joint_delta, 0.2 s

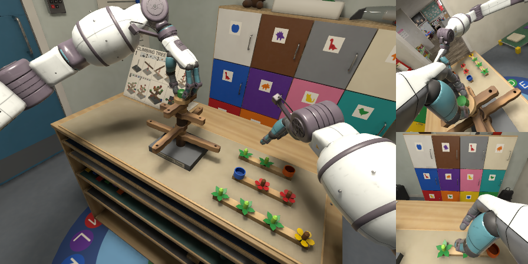R joints 127 56 -82 97 -109 57 -107, 898 -243 153, 14 47 -87, 96 -29 -1, 13, tips 21 35 153, 23 81 155, 9 55 93. L joints 131 30 -67 72 114 -90 -45, 821 72 275, 0 -1 -100, 6 100 -1, 24, tips 22 -36 153, 33 -79 154, 9 -81 154. Torso joints 274. Base. Camera 277 -255 572, 73 34 -59, 46 -88 7

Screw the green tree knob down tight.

R500500500501500500501499t500500500i500500500m500500500 L503517493535472539587501t500500500i500499499m500499500 B500500500
